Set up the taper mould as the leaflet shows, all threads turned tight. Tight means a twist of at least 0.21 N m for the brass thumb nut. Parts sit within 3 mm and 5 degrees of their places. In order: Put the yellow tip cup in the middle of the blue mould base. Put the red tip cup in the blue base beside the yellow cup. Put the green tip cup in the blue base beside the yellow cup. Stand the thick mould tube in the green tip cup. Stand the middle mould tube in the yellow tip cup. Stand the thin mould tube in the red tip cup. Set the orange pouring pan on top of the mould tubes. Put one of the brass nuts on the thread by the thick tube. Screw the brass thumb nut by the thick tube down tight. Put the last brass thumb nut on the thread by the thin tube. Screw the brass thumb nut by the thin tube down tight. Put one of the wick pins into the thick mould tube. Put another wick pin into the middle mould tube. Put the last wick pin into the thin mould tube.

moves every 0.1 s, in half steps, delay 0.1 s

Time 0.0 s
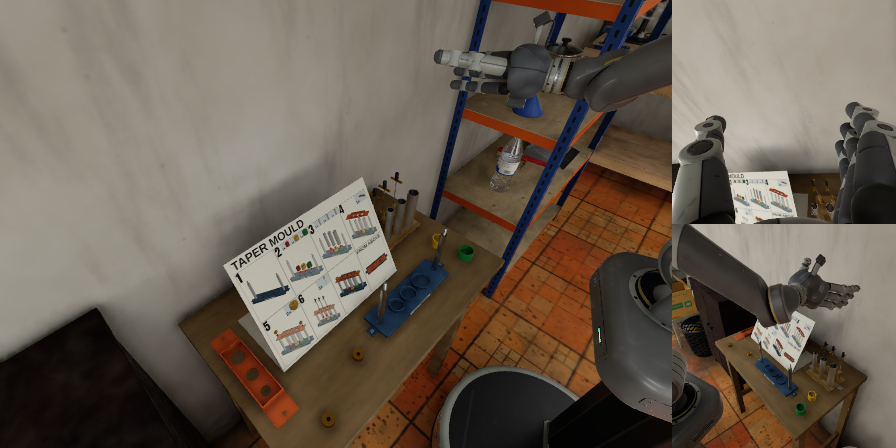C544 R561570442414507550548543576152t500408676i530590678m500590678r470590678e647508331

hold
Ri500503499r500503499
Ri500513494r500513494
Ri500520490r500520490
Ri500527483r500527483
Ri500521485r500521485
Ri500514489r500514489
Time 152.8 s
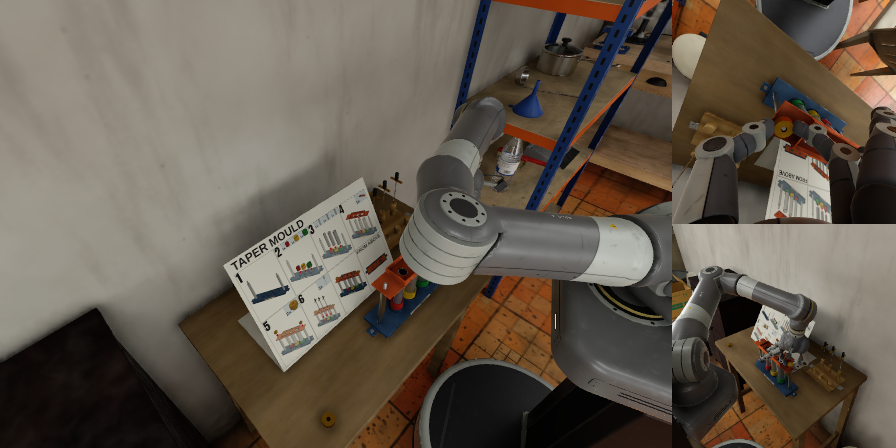C544 R568660414492599488465485407021t500476675i530614666m500521677r470611668e534587332

R500500500498514500500i500495503r500498501
hold
hold
R500498502t500518493i500504497m500469486r500503498
R500496502500498500500t500506498i500502499m500489496r500502499
R500496502500492500500t500499500i500501499m500501500r500501499
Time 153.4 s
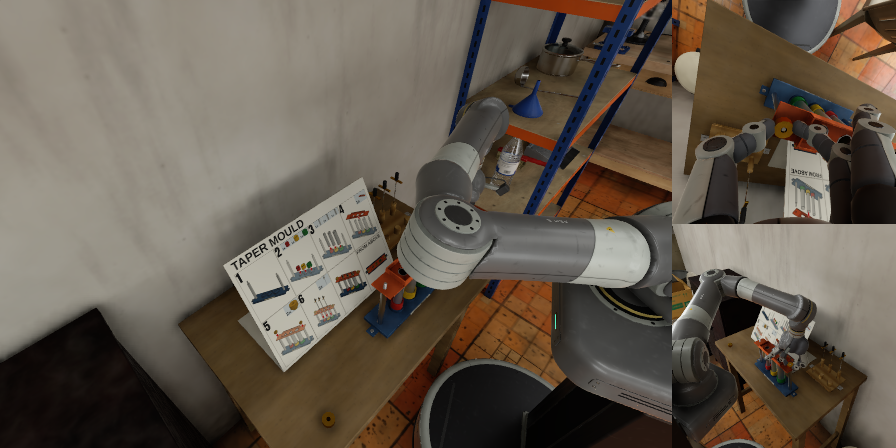C544 R569660414491599487459485410021t500477674i530602674m500521678r470603673e534588333

R498494502502482502500t500498500i500502499m500502500r500502499
R498494502503448505500t500497500m500502500
R498496500503414505500r500499501
R500498500505400505500t500498500i500502499m500503500r500502499
R500500500507398505500i500507495r500507495
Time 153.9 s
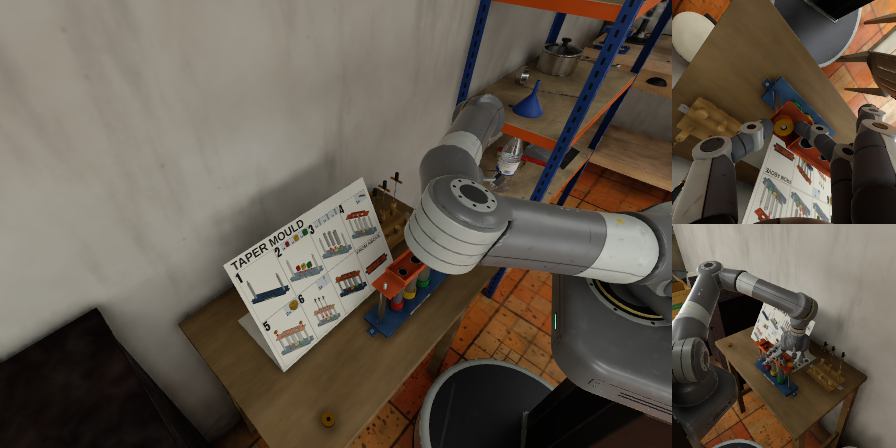C544 R569659414495599486515487402028t500473675i530604673m500525678r470604673e537576332

R498500500507398505500i500508494
R498498498505400505500t500498501i500513490r500514490
R498498498505400505500i500512491m500501500r500511492
R500500498507398505500
R500500498507398505500i500514488r500510492
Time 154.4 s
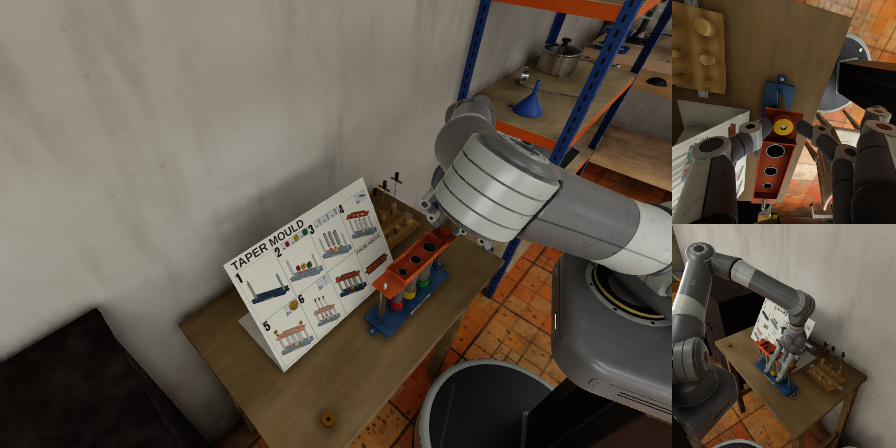C544 R568659414501600491591495458033t500471676i530613667m500527678r470616664e544559329

R500498500507400505500i500512490
R500498500505400505500r500505496
R500500498505400505500r500505496e543442499
R500502498507398505500i500504496r500503497
R501502496505406505500
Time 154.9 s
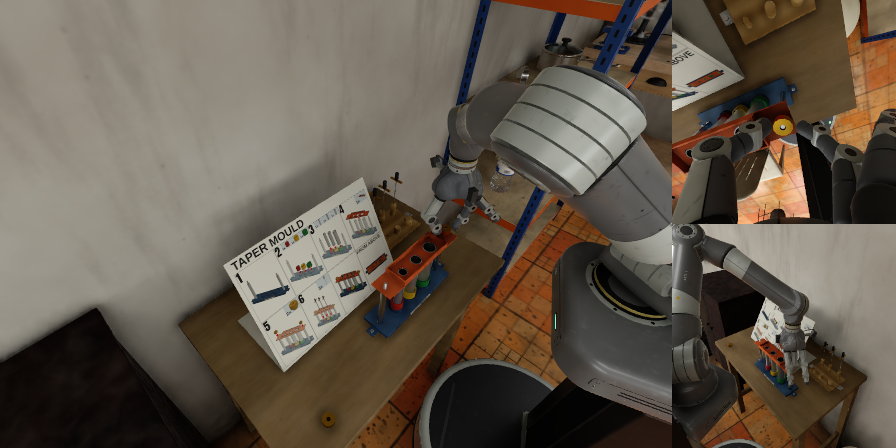C544 R568659414501600499586500551032t500472675i530623659m500527678r470623659e557542329

R501502496504442503500t500498501i500503497r500502498
Rt500496501i500503497r500504496
R498502498500498500500r500504496
hold
Rt500495502r500504496
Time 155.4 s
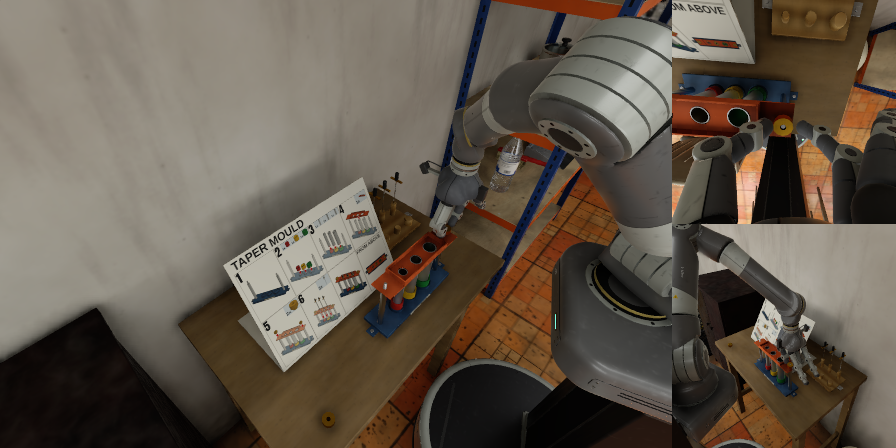C544 R568660414500600500569500572031t500473675i530621660m500527678r470622659e561537331

Rt500501501m500495500r500503497
R498504498t500503501
R498506498t500504501m500494500
Rt500499501m500494500
Rt500499500m500499500
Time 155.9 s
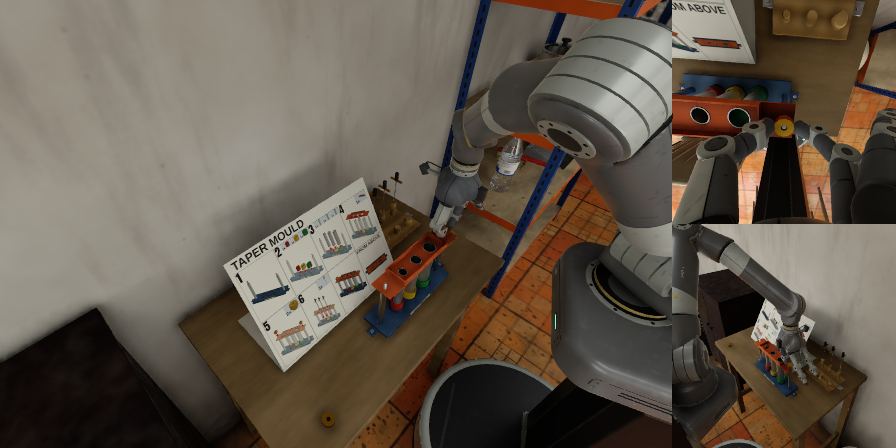C544 R568660414500600500569500572023t500476676i530621660m500522679r470621660e561537331

Rt500510497i500502498m500485494r500502498
R500502500500510500500t500520492i500499501m500470486r500498501
R500502500496550497500t500527488i500495504m500460479r500495504
R500502500495592493500i500493505m500461479r500494505
R500502502493612493500t500526488i500492506m500461479r500495504
R500500502493616495500i500492505r500496503
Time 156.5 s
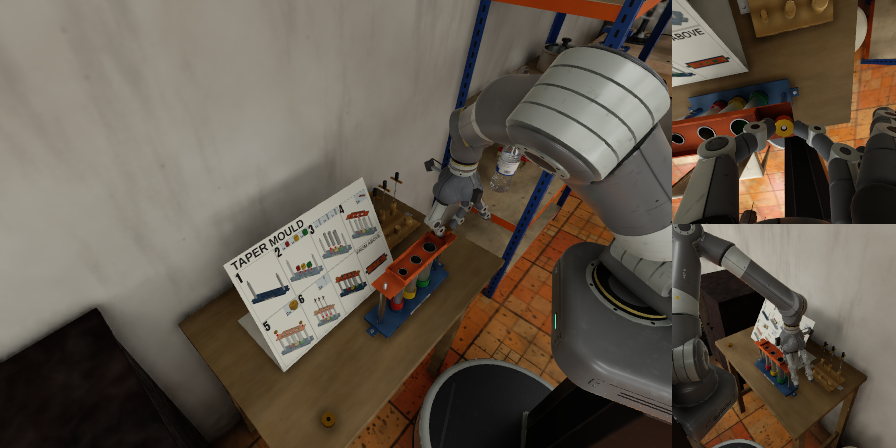C544 R568660413502600498590499543019t500478675i530615665m500520678r470613667e555544329

R502500502493616495500i500492505e447578501
R502500502493616493500i500493504r500497502
R503500507495618493500i500493504
R506502511493618493500i500493504
R507502507493616493500
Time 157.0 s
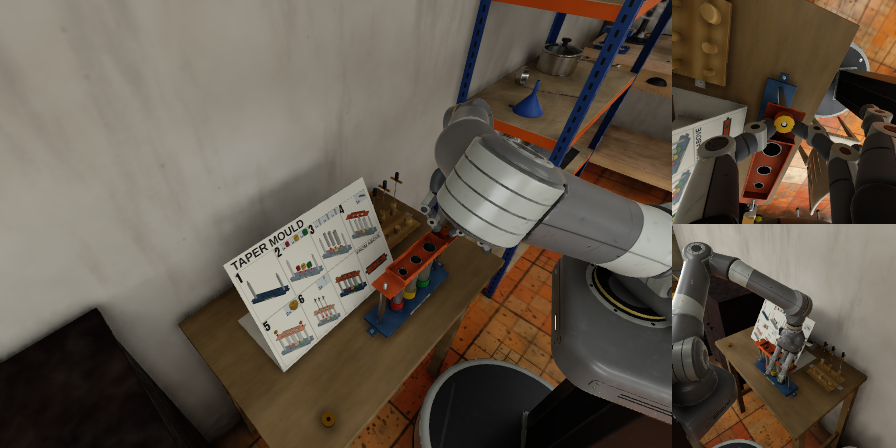C544 R568660413500599490573493432019t500478675i530603673m500520677r470608670e540568329

R508500503493616493500i500496502r500499500
R513500504493616493500
R519500505493610493500i500498501r500498501
R526500502495570493500i500498501m500466481r500494503
hold
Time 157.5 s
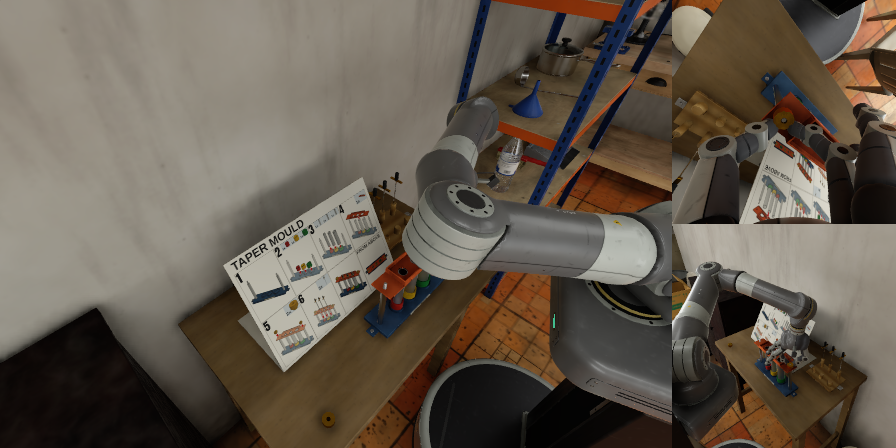C544 R565660414492599487487486402011t500480674i530598675m500515676r470606671e535582331

hold
Ri500499500r500495502
Rt500518493m500473487r500497502
R523498496t500506498m500490497r500501500
Rt500499500i500501500m500501500r500503499
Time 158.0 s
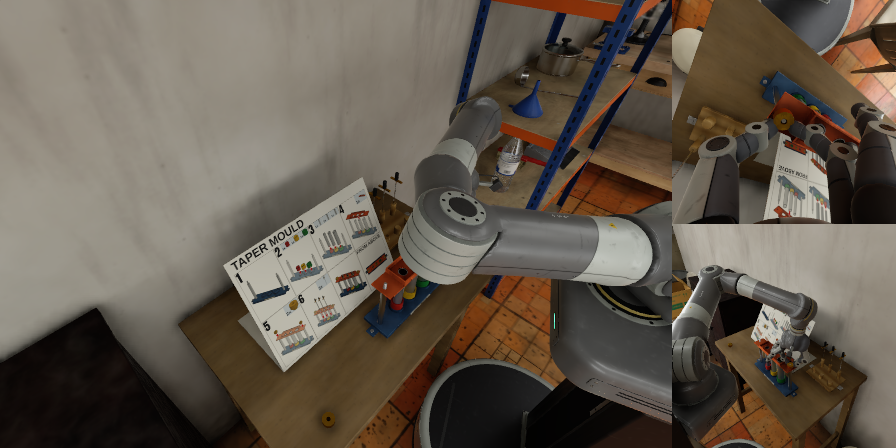C544 R566660414492599487477486404014t500480674i530596676m500517677r470599675e535584332

R521496495498496498500t500498500m500501500
R517496497500486500500t500498499m500501499
R509496497502466500500t500499499m500500499
R502496498504448503500t500496500i500513492m500503499r500511493
R500500500504440503500t500494500i500516490m500505499r500514491
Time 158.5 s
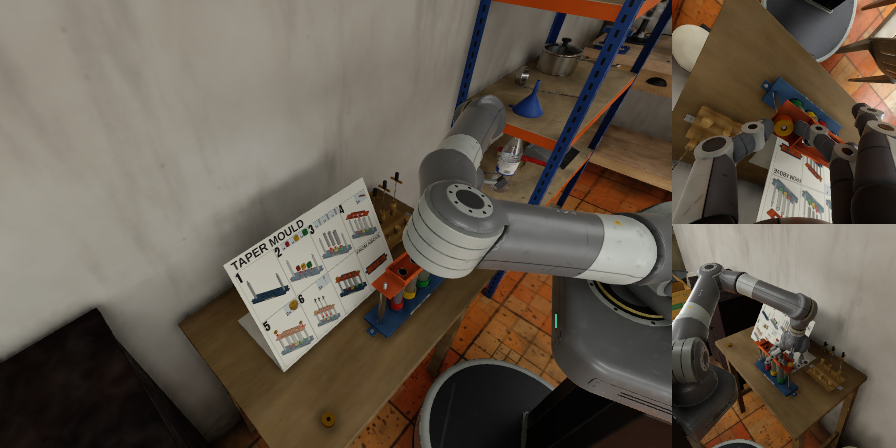C544 R569660414494599487494487401025t500474675i530597676m500523678r470602674e536579332

R500502500504442503500t500494501i500516490m500505500r500514490
R498500500502464502500t500498501i500515489r500512490
Ri500512491m500501501r500510492
Ri500509493
Rt500501500r500504497
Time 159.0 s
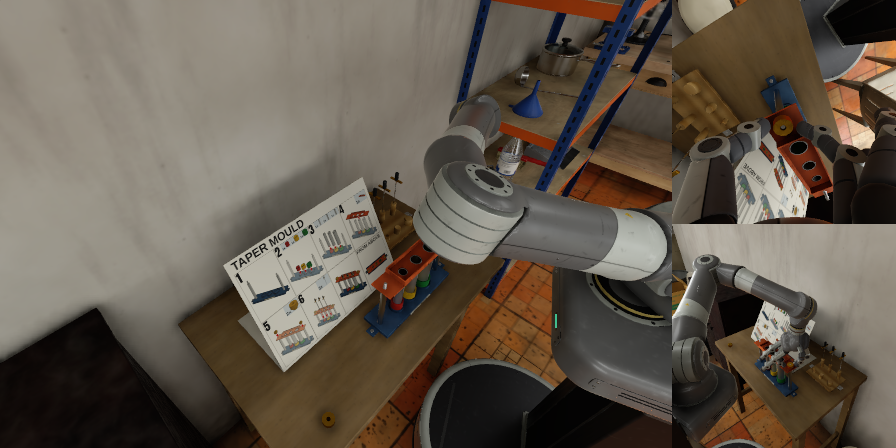C544 R568660414496599487528488405035t500469676i530622659m500528678r470622659e538574331

Rt500504500m500496500
R502502500t500505500m500495500
R502506500t500505500m500495500
Rt500505500m500495500
R500502500t500505500m500495500
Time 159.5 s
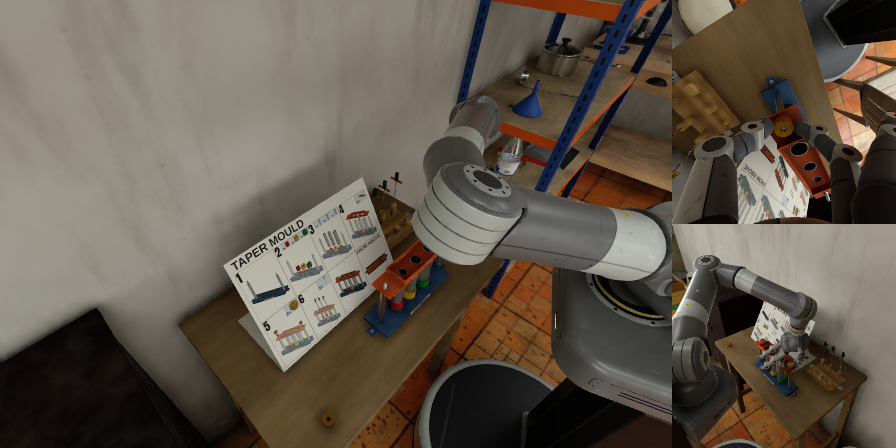C544 R568660414496599487527489404024t500475676i530625657m500522678r470625657e537574331

Rt500501500m500499500
R500502500498504500500t500509497i500498501m500485495r500498501
R500502498498524498500t500519492i500495504m500470486r500495504
R500502500498544498500t500527488i500493506m500460479r500493506
R500502500498532498500t500526488i500492506r500492506
R502500500498512500500t500526488i500492506m500461479r500492506
